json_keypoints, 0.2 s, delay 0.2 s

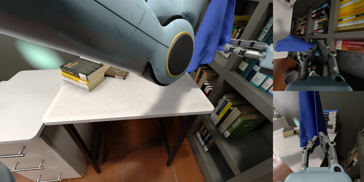R 630 75 953, 23 97 -8, 97 -23 -2, 3. L 622 154 1178, 81 -9 -58, 51 -40 77, 3. Head 40 41. Camera 139 54 1101, 58 49 -66, 64 -77 0
{"right": {"points": [602.9, -41.2, 963.4, 619.5, 77.8, 953.7, 641.4, 72.6, 953.2]}, "left": {"points": [524.9, 165.1, 1247.4, 627.8, 149.6, 1186.4, 616.1, 158.7, 1168.7]}, "head": [0.698, 0.715]}

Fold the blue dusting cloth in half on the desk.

{"right": {"points": [602.9, -41.2, 963.4, 620.7, 77.5, 953.7, 640.2, 72.8, 953.2]}, "left": {"points": [524.8, 165.0, 1247.5, 628.4, 148.9, 1187.7, 615.3, 159.2, 1167.8]}}
